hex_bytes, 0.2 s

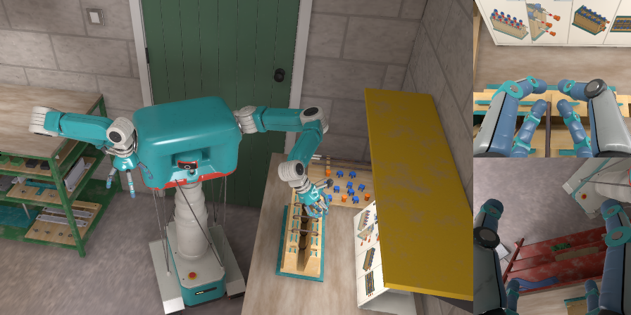R -358 998 1116, 0 100 0, 95 0 33, 126, tips 0 -73 123, 72 0 123, 0 72 123, -72 0 123. L 323 1102 1082, 59 80 -9, 45 -41 -79, 22, tips 0 18 123, 17 0 123, 0 -18 123, -17 0 123. Base. Camera 1287, 1 62 78, 100 -1 0

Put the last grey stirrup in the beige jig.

800800800800800800000800800800800800800800800800800800800A407CC8F2814812819D28800800800800800800800800800800800800800800800
